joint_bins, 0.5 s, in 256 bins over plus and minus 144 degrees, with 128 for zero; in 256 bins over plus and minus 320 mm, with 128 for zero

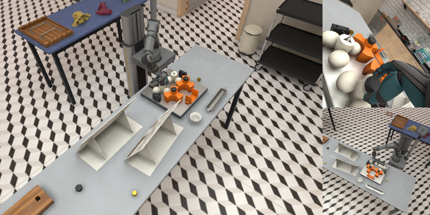R joints 43 22 -14 89 45 67 -95, 400 -305 135, -1 -1 -100, 93 36 -1, 44, tips 12 11 105, 20 68 105, 6 68 105. Torso joints 471. Base. Camera 1198 -1328 1334, -41 52 -75, 78 62 1

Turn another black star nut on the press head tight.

130 146 134 98 118 157 105 105 128 131 128 128 125 128 128 125 128 128 128 128 128
